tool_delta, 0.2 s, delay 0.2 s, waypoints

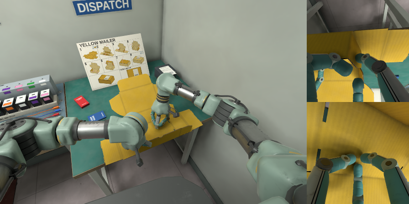R 24 611 467, -13 97 -22, -95 -18 -24, 12, tips 0 -13 146, 12 7 147, -13 8 147. L -84 568 338, -9 93 36, -67 21 -71, 11, tips 0 3 148, 17 -9 108, -17 -9 108. Base. Head -18 44. Camera 1430, 0 69 72, 100 0 0

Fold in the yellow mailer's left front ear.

R500497512499500501513t500485506i500500500m499502501 L527467496499500526499t500495497i500499500m500500500 B500500500
